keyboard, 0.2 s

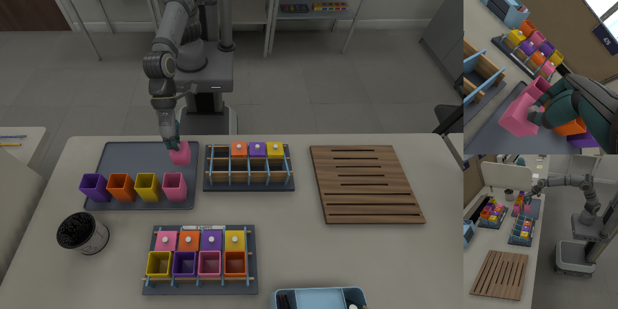R -161 562 402, 6 100 -2, -4 -2 -100, 4, tips 12 26 105, 14 47 106, 5 38 54. Base. Camera 694, -1 83 55, 100 1 0

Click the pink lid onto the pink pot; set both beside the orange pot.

> d40 r8 w11 e1 l1 x4 thumb 0 1 0 index 0 -1 0
